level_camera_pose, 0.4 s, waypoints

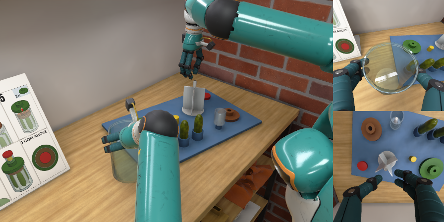R 100 436 976, 1 100 0, -63 0 -78, 26, tips 0 -22 146, 12 21 147, -12 21 147. L -91 460 607, -35 62 70, 89 -1 46, 91, tips 0 57 145, 12 -50 147, -12 -51 147. Base. Camera 609, 1 53 85, 100 -2 0
R525609494501600500437500422026t500500500i500500500m500500500 L477615402465562570589499546091t500500500i500500500m500500500 B500500500

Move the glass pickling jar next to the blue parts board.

R525609494501600500437501422026i500501500m500501500 L505614405498561579600498504076t500468498i500526498m500526498
